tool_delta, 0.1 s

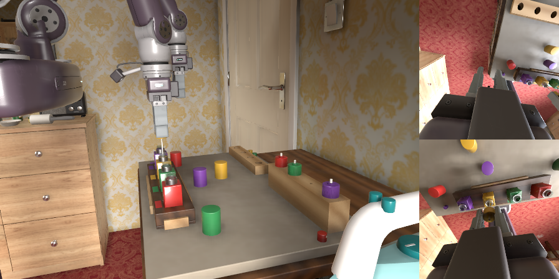R -119 129 688, 0 100 0, 25 0 -97, 27. L -100 64 984, 1 100 1, 24 0 -97, 27. Base. Camera 291, -1 22 98, 100 4 0

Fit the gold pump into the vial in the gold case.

R501500525501501500473 L500500500 B500500500
